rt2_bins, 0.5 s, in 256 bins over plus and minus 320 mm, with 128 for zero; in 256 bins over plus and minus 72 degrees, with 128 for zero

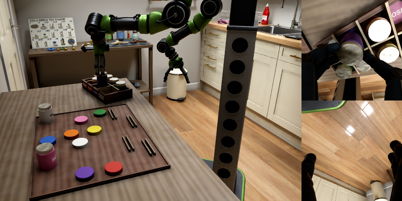R 246 -268 771, -2 -16 -99, 100 -1 -2, 126, tips 0 -75 146, 12 74 147, -12 74 147. L 481 227 938, -2 4 -100, 35 -94 -5, 36, tips 0 26 143, 12 -28 146, -12 -28 146. Base. Camera -155 1281 1308, 32 -86 -39, -94 -35 0

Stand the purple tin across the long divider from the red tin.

0 128 128 128 128 128 128 0 128 128 128 128 128 128 128 128 128 128 128 115 128 128 128 211 128 128 128 128 128 128 128 128 128 128 128 128
